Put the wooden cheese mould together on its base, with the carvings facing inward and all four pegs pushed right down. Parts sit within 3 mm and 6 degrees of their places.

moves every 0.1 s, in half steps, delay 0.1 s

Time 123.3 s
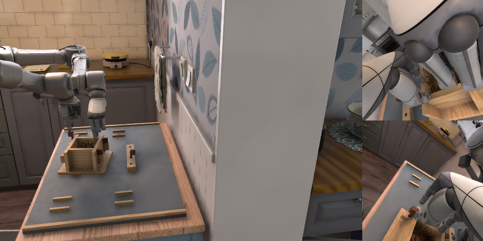C522 R387622547499600501496499600010t516532634i517569635m507547579r489544571e372542441 L413631542502599490478510597013t515470634i516429636m507453580r489457571e366571647

hold
hold
Rt501503500i500497500
Rt501504500i500496500
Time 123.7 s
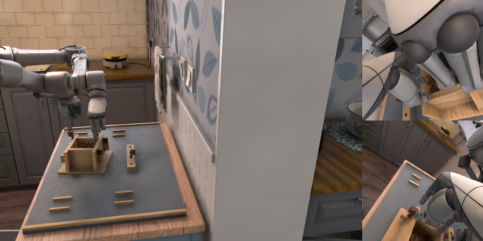C522 R388622547500600500496500600009t516532634i517569635m507547580r489543571e372541441 L413631542502600490478510597013t515470634i516429636m507453580r489457571e366571647

Rt501504500i500495500
Rt500504500i500495500
Rt501504500i501495500 Lt499503501
Rt501504500i501495500
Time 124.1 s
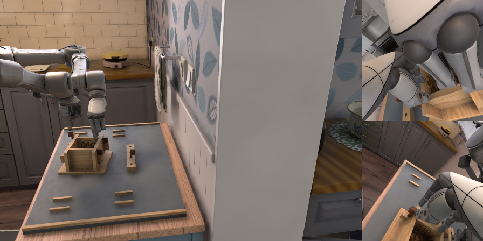C522 R388622547500600500496500600001t516538634i517563636m507547580r489543571e372541441 L413631542502600490478510597013t515470634i516429636m507453580r489457571e366571647

Rt501504500i501495500
Rt500503500i500495500
Rt500503501
Rt500504500
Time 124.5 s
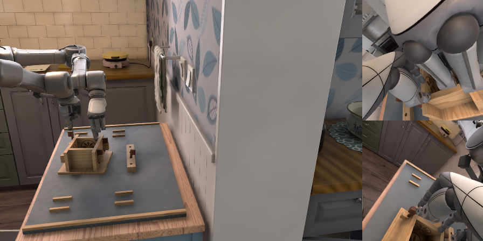C522 R388622547500600500496500600000t517542634i518557636m507547580r489543571e372541441 L413631542502600490478510597013t515470634i516429636m507453580r489457571e366571647

R498500500t500501499i500497499
R498502500t501509497i502490497m500500499r500500499
R498506500t500505498i501494498m500500496r500500497
R498510502r500500497
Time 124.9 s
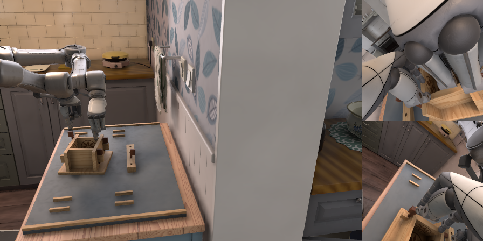C522 R388622547500600500496500600000t517543634i518555636m507547579r489543571e372542441 L413631542502600490478510597013t515470634i516429636m507453580r489457571e366571647

R500514502t500504499i500497499m500500497r500500497
R500518500t501504499i500499500m500500499r500501499e504506504
R498520498t501504499i501500500m500500501
R498522496t502511497i502492497m500500502r500500501
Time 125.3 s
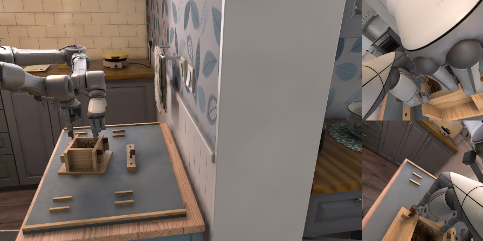C522 R388625547500600500496500600000t517542635i518555635m507547575r489544567e373543442 L413631542502600490478510597014t515471634i516429636m507453580r489457571e366571647

R499530494t505522491i504479490m500500499r500500499
R501536494t504533484i506467482m500500497r500500497
R500536496t504532484i506466481
R498536496t504532484i507469483m500500497r500501497
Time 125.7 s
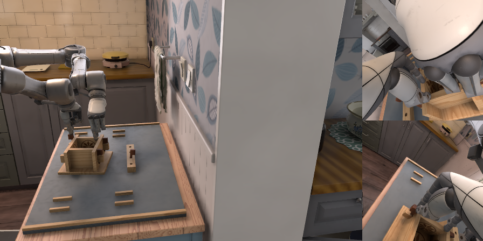C522 R388629546500600500496500600000t518545634i518554635m507547574r489544566e373545442 L413631542503599490478510597013t515470634i516429636m507453580r489457571e366571647

R498536496t504532484i506469483m500500497r500501497
R500534496t504532484m500500497r500501497
R500532496t504532484m500500497r500501497
R498532496t504532484m500501497
